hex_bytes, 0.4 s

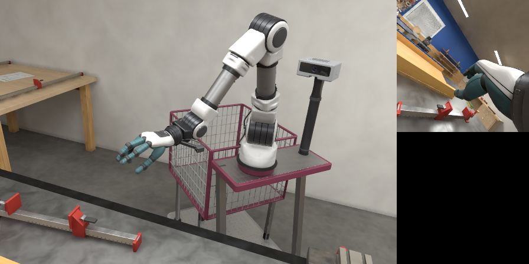R -155 462 767, -59 71 -38, -45 -68 -58, 54, tips 24 37 125, 21 106 124, 4 106 125, -12 50 118. Camera 667, 2 41 91, 100 -6 0

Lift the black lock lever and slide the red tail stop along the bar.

6A8864C3D73784D42E6F5800800800800800800800800800800800800
